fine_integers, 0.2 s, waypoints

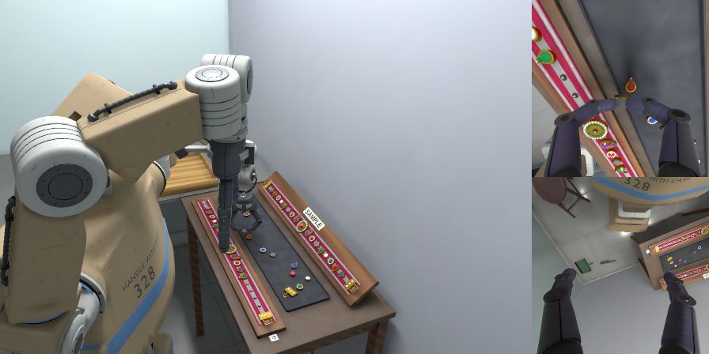R 279 -98 540, 0 0 -100, 0 100 0, 126, tips 0 -74 146, 0 74 147. L 246 532 44, 1 0 -100, 99 11 1, 12, tips 0 15 130, 0 -13 131. Base. Camera 357 -689 947, -3 87 -49, 100 4 2
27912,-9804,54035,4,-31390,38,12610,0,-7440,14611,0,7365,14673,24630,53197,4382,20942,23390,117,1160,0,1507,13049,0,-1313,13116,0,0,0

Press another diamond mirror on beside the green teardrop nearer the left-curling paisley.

27923,-9810,54039,4,-31400,43,12610,0,-7436,14613,0,7360,14675,19256,54436,4269,23854,20487,-22,0,0,759,12597,0,-162,12464,23,-20,2
